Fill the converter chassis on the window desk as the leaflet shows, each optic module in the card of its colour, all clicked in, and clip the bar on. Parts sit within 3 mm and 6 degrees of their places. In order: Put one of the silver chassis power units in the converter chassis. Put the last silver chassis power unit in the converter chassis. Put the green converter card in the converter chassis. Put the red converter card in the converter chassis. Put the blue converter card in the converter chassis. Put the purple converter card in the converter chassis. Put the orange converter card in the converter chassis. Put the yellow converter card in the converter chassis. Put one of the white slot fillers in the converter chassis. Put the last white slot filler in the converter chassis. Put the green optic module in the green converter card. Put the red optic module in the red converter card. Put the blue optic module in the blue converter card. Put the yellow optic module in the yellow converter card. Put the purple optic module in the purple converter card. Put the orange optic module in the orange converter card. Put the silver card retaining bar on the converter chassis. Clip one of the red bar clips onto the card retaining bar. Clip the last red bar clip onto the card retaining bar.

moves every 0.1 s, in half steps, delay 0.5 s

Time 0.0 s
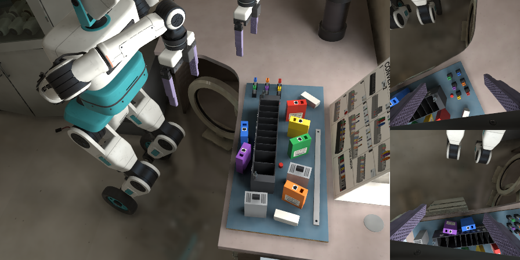C552 R468699449500600500546500589128e404644410 L522722525500600500546500589128e486667590

hold
R500494500 L500494500
R500480500e500482500 L500480500e500482500
R500464500e500464500 L500464500e500464500
R499454502e500456500 L500454500e500456500
R500452500e500456503 L500452500e498456499
R500456500e500458503 L500456500e500458500
R500464500e501462498 L500466500e500462500
R500478500e501470496 L500480500e500470503
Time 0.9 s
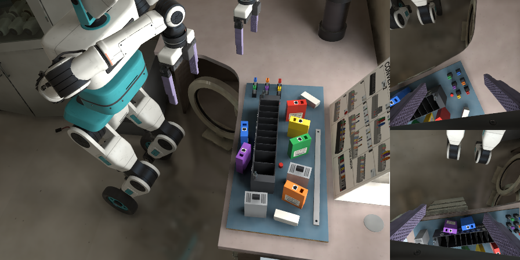C552 R468694449500600500546500589128e404640411 L523718525500600500546500589128e486663590

hold
hold
hold
hold
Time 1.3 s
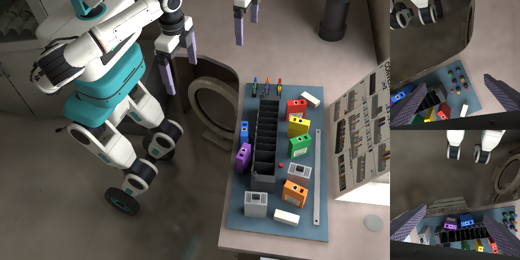C552 R468685449500600500546500589128e404631411 L523708525500600500546500589128e486653590

hold
B500500498
B502500493
B504500485
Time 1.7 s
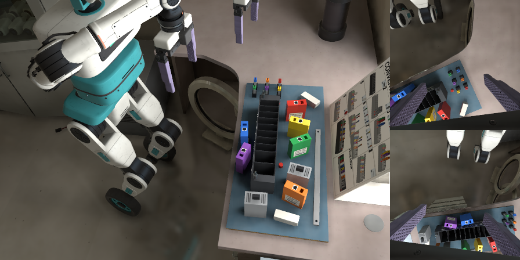C552 R468684449500600500546500589128e405629410 L523708525500600500545500589128e486652590

B506500476
L500500497 B508500468
B509500461
B511499454
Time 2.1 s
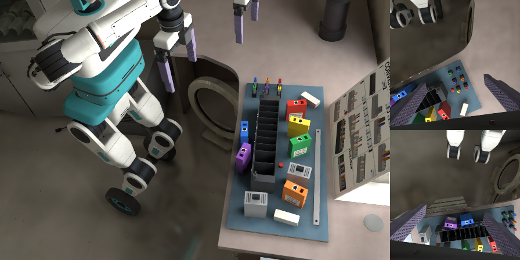C552 R467684448500600500546500589128e404629410 L523707524500600500546500589128e487652589

R498500499 B513499447
L500500497 B514499441
B515499436
R498500499 B517499431
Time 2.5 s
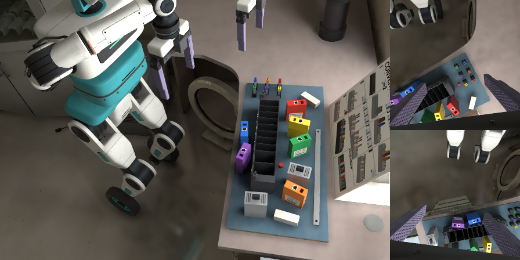C552 R464684439500600500554500584128e397629407 L526707509500600500554500584128e497652577

B518499427
B518499423
B519499421
L498498499 B519498420
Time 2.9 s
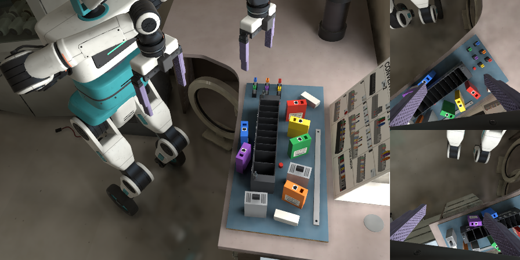C552 R454684421500600500568500573128e382629402 L527707479500600500568500573128e511652552

B519498419
B519499418
B520499419
B519499421
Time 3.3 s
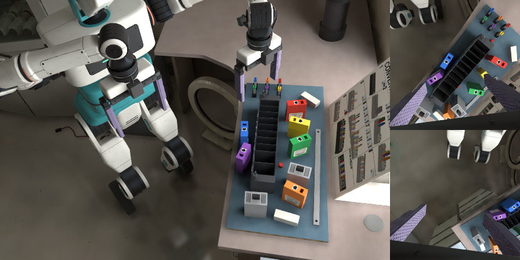C552 R439684404500600500582500557128e368629400 L523707446500600500582500558128e520652525

B518498424
B518498427
B517499431
B515500435
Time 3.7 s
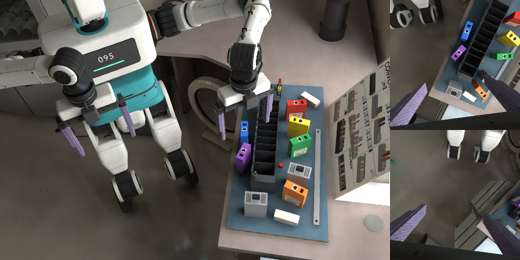C552 R414684387500600500595500532128e341629403 L506707403500600500595500533128e525651475

R502500501 L502500501 B514499440
B513499447
B511500454
L502500501 B509500461
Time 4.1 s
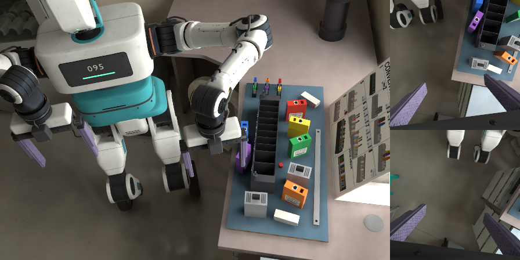C552 R390684378500600500599500510128e324629410 L484707373500600500599500510128e519651439

L503500503 B508500468
B506500475
R501500498 B504500483
L504500501 B502500492
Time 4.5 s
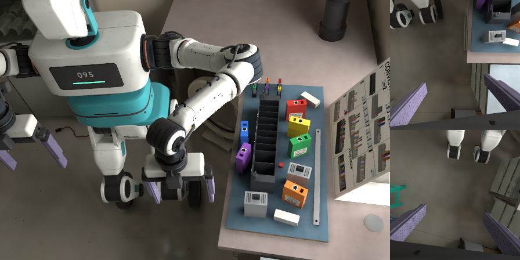C552 R374684375500600500600500495128e314629416 L466707356500600500600500495128e512651419

B501500500
R503500500 B502500509
B504500517
B506500525
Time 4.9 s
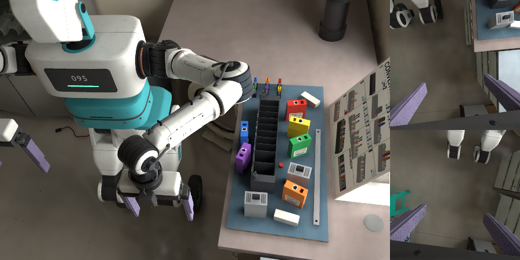C552 R364684374500600500599500486128e307629422 L454707347500600500599500486128e504652402

B509500533
B511500540
B512500547
R503500500 L502500501 B513501554
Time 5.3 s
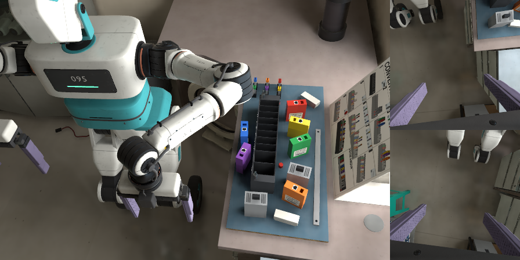C552 R366684373500600500599500488128e308629419 L457707348500600500599500488128e506652404

B515501561
B517501566
B518501570
L500500500 B518501574
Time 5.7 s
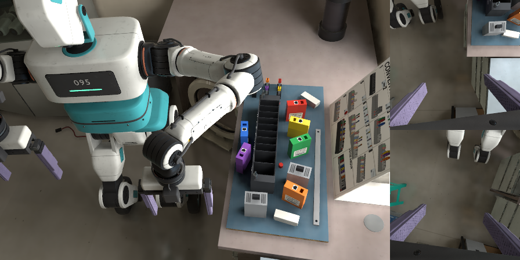C552 R379684365500600500600500500128e316629404 L472707351500600500600500500128e513652413

L502500501 B519502577
B520502579
B520502580
B520501581
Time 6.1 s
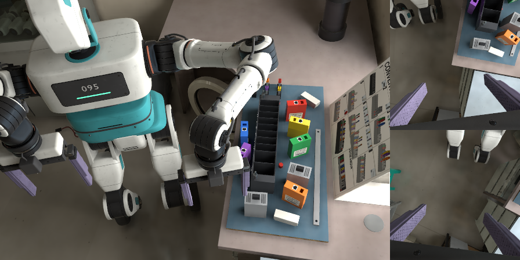C552 R402684357500600500598500520128e332629382 L496707362500600500598500520128e524652430

B520501581
B520501580
B520502578
B519502575
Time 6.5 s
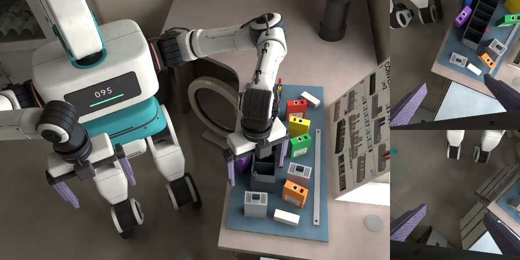C552 R428684353500600500592500540128e351629365 L518707377500600500592500540128e530652448

B518501571
B516501567
B515501562
B514501556
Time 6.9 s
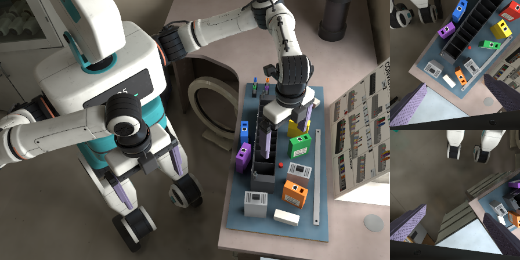C552 R461684356500600500577500564128e388629345 L541707404500600500577500564128e534652478

B512500549
B510500542
B509500535
R498500499 L498500499 B507500527
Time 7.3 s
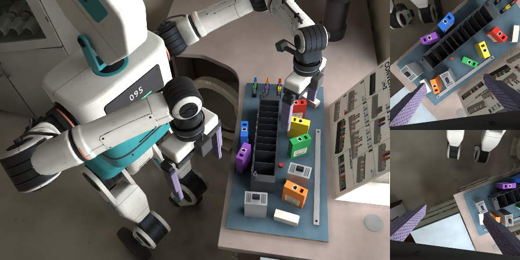C552 R482684363500600500564500577128e409629340 L552707425500600500564500577128e532652494

L500500497 B505500519
B503500511
L500500497
R498500499 L501500498
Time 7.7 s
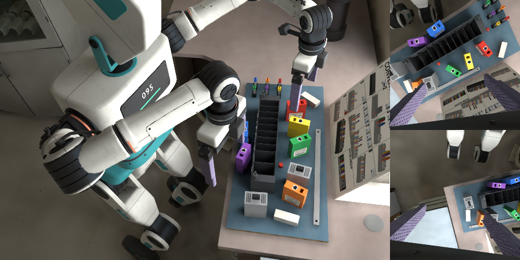C552 R499684372500600500551500586128e434629337 L558707445500600500551500586128e526652512

hold
hold
hold
R485500487 L500500500500500500460
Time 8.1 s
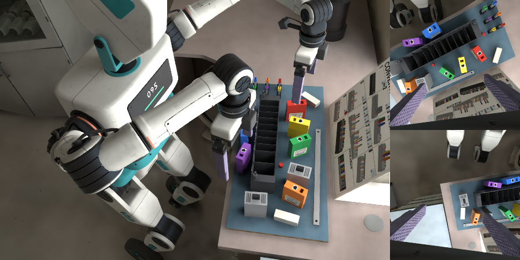C552 R503684374500600500548500588128e439629337 L559707449500600500548500588128e525652515

R465500470 L500500500500500500460
R446500452 L498500499500500500460
R435500440
R428500437e423512451 L500500500500500500460
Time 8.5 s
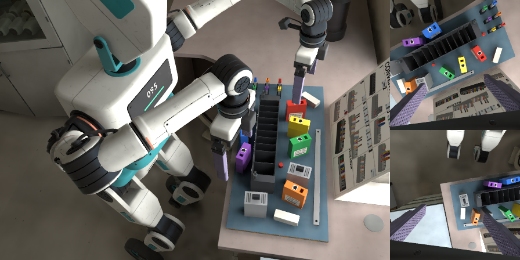C552 R503684374500600500548500588128e438629337 L560707449500600500548500588128e525652515

R426500436e421514457
R425498437e422522459
R425500434e424528463
R426500436e425530468
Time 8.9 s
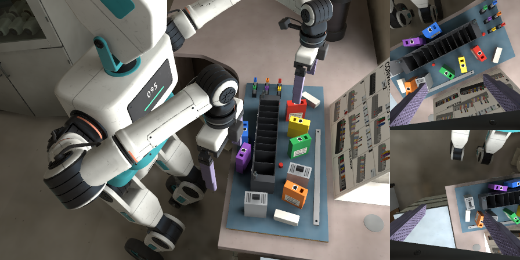C552 R492684364501600500548500588128e428631328 L559707449500600500548500588103e525652515

R431500439e431532473
R445500451e447528482
R463500466
R480500483
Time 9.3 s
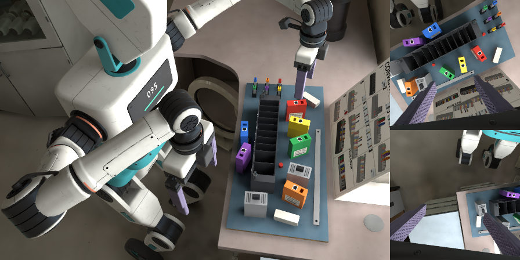C552 R476684350501600500548499588128e410636318 L560707449500600500548500588084e525652515

hold
hold
hold
L498508480500520500500
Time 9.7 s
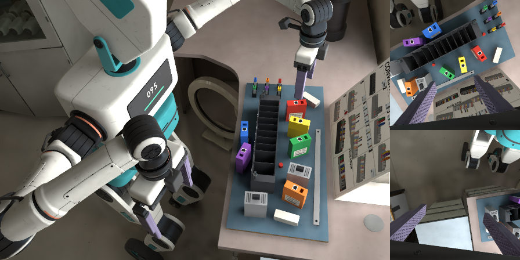C552 R463684339501600500548499588128e397642314 L559707449500600500548500588084e525652515

L496520458500540500500
R501500498 L493532440500556500500
L492538428500568500500
L493542424500574500500e517512436
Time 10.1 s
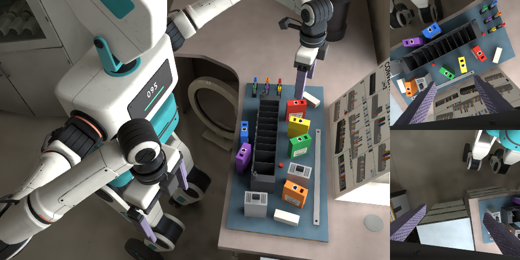C552 R462684339500600500548500588128e396643314 L560707449500600500548500588084e525652515

L492548423498574499500e514512436
L492554423498572499500
L493558424498572499500
L493566427498570499500
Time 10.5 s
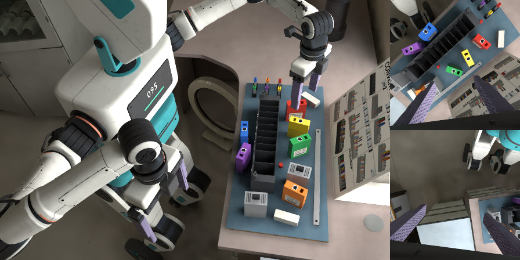C552 R463684339500600500548500588128e397643314 L558713437499600500579500562084e529654505

L492574431498566499500
L493582442498556499500e503538443
L494584454498544499500e500538456
L497572472498528499500e500532472
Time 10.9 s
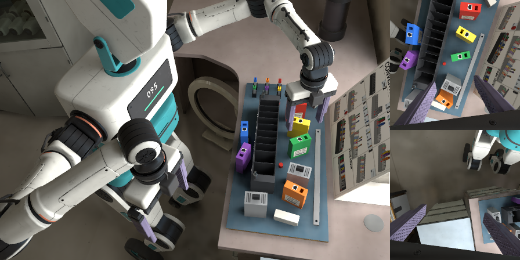C552 R463684339500600500548500588128e397643314 L557725420500600500599500510084e532659490

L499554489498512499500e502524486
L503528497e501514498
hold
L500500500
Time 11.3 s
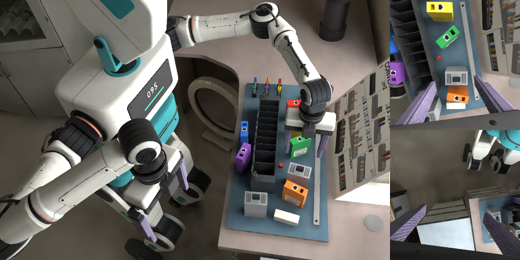C552 R463684339500600500548500588128e397643314 L555742406500600500595501467084e532668477

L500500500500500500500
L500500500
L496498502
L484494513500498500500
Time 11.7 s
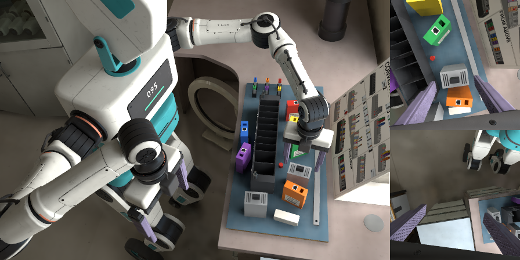C552 R463684339500600500548500588128e397643314 L555750405500600500593500462084e533671476

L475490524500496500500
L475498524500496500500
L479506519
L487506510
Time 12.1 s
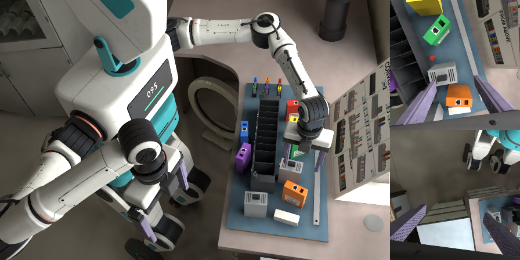C552 R463684339500600500548500588128e397643314 L555750405500600500593500462084e533671476

hold
hold
hold
L500526500500498500500
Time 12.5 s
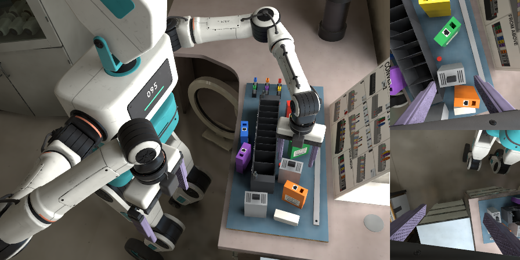C552 R463684339500600500548500588128e397643314 L550749410500600500593500464084e533670482

L500548500
L500554500
L500544500
L500526500
hold
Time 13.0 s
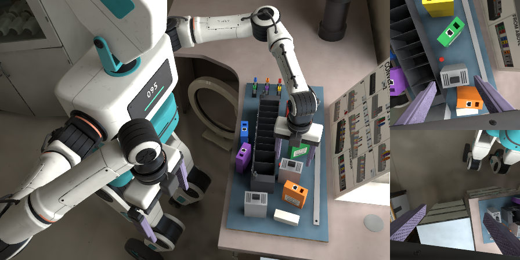C552 R462684339500600500548500588128e397643314 L549752410500600500594500465084e533671482

hold
L500498500500500500471
hold
hold
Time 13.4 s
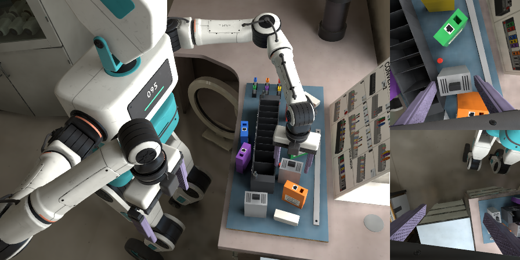C552 R463684339500600500548500588128e397643314 L549761410500600500594500465084e534676481

hold
hold
hold
hold
hold
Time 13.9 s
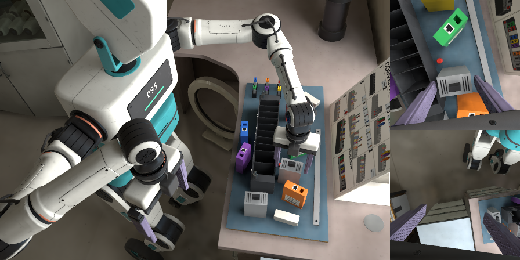C552 R463684339500600500548500588128e397643314 L549761410500600500594500465072e534676481

L500478500e499482504
L500452500e499468504
L501420498
L496402499
L479402500500496500500
L460414501500490500500
L438436503500486500500e494460510
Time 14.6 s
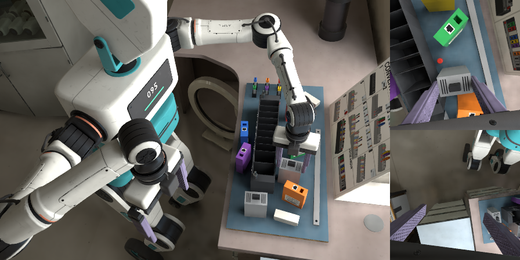C552 R463684339500600500548500588128e397643314 L549758410500600500594500465069e533673482

L422460503500482500500e494466510
L424492504502484501500e497486503
L438518503500486503500
L460536501
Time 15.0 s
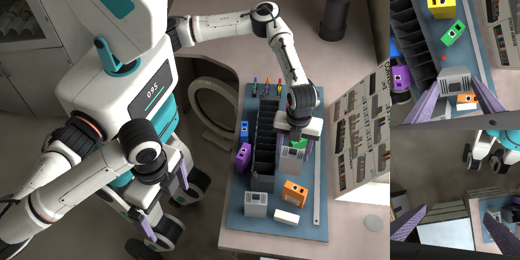C552 R463684339500600500548500588128e397643314 L547741410500600500594500466069e533666484

L482540500500496500500
L494524501
L498506499
hold
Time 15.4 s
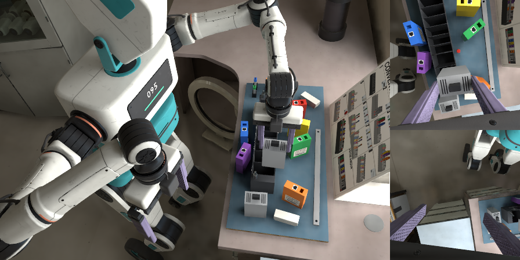C552 R462684339500600500548500588128e397643314 L530732411501600500598499479069e532660486

hold
L500506500
L498516499e500500497
L497524500
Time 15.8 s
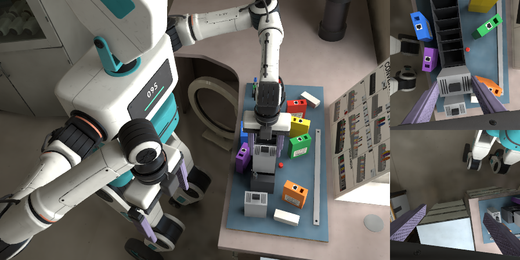C552 R463684339500600500548500588128e397643314 L527739411500600500598500482069e533663485

L500530500
L500544500
L500554500
L500552500
L500542500
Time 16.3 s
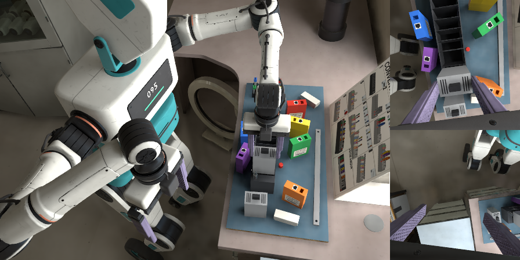C552 R463684339500600500548500588128e397643314 L526742411500600500598500482069e533663485

L500532500
L500532500
L500536500
L500538500499500502500e500510497
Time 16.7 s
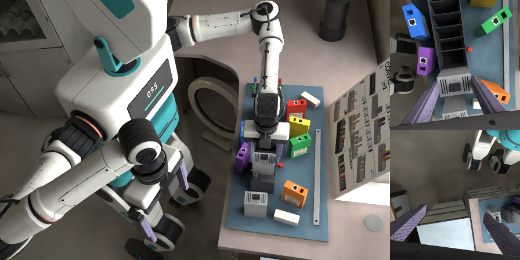C552 R463684339500600500548500588128e397643314 L526751411500600500598500482069e533668484

L500528500e500506497
Le500506500
hold
hold
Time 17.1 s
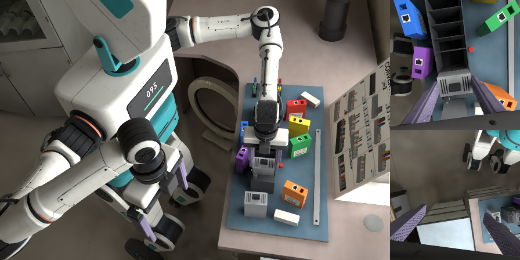C552 R462684339500600500548500588128e397643314 L526758411501600500598500482070e533672483

L499508502
L499502502500500500512
hold
L500500500
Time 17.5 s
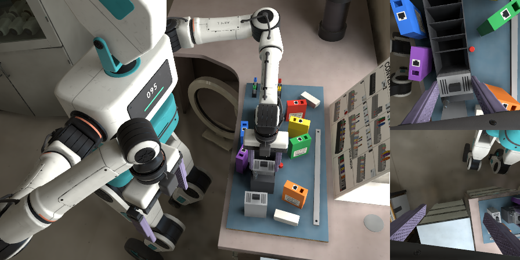C552 R462684339500600500548500588128e397643314 L526760411500600500598500482070e533672482

hold
hold
hold
hold
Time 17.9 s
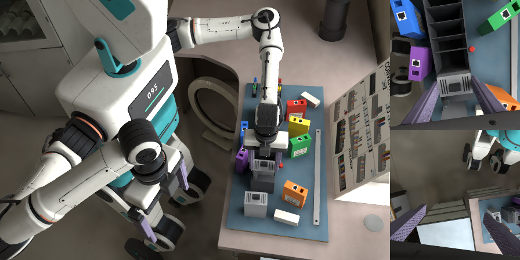C552 R463684339500600500548500588128e397643314 L526760411500600500598500482069e533672483

hold
L498482499
L496462492500500500503
L490450471
L484450450500498500500
L480460431500496500500
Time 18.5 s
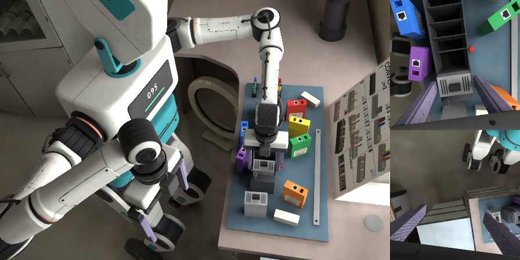C552 R463684339500600500548500588128e397643314 L526760411500600500598500482081e533672483

L476474417500496500500
L473490414500496500500e477498413
L473502420500496500500e475504421
L481514442e479512444
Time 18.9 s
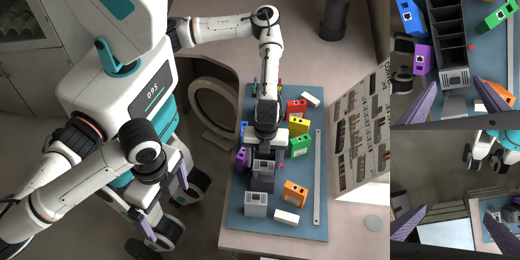C552 R463684339500600500548500588128e397643314 L525751406500600500598500482081e532668478

L490522465e487514468
L497516485e495508488
L498504496
hold
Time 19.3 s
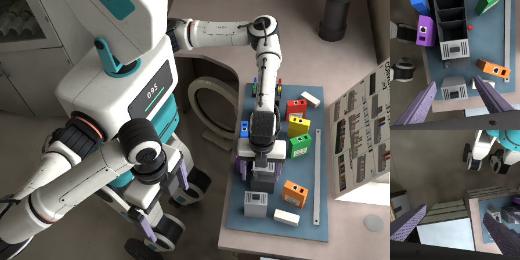C552 R463684339500600500548500588128e397642314 L519747389500600500599500485084e528667460

hold
L500514500
L500530500
L500542500
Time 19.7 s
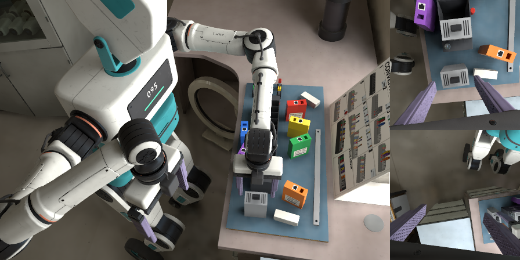C552 R463684339500600500548500588128e397643314 L517750382500600500599500486084e526669455

L500546500
L500540500
L502528501
L500514500
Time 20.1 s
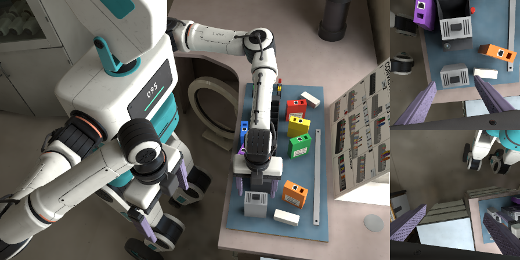C552 R463684339500600500548500588128e397643314 L517752382500600500599500486084e526671455

hold
hold
L500500500500500500471
hold
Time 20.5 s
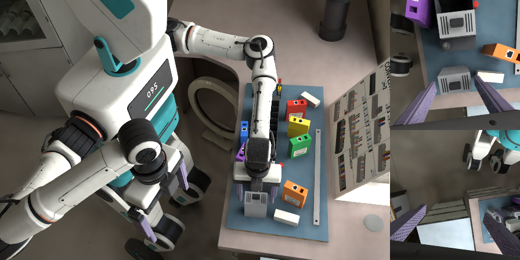C552 R463684339500600500548500588128e397643314 L517761382500600500599500486084e526676454

hold
hold
hold
hold
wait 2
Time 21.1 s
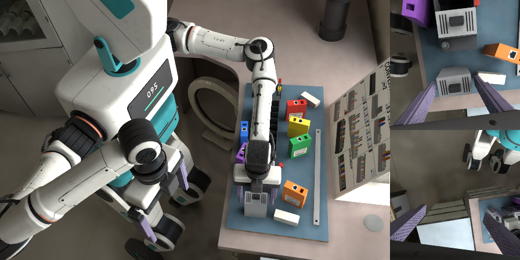C552 R463684339500600500548500588128e397643314 L517762382500600500599500486084e526676454

L500476500
L500450500e500466503
L501422498
L502402504
L504396517
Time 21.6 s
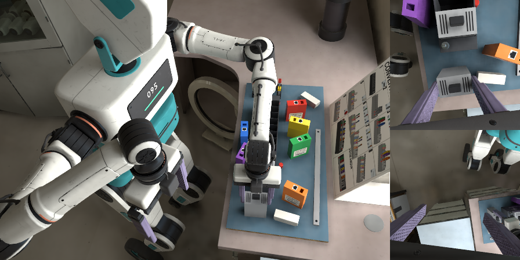C552 R463684339500600500548500588128e397643314 L517762382500600500599500486069e526676454

L509402533e508448538
L515414554e512452557
L520426569500502500500e515460570
L524444583500504500500e516472584
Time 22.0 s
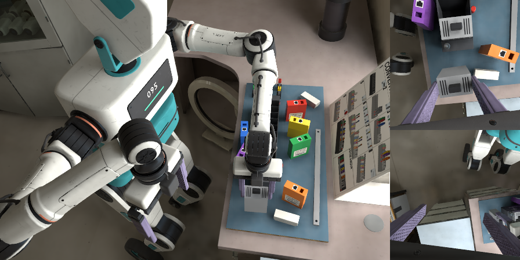C552 R463684339500600500548500588128e397643314 L517750382500600500599500486069e526670455

L525460591e514482590
L527482596502502501500e511494593
L527502593502504501500e508506590
L523530582e505518578
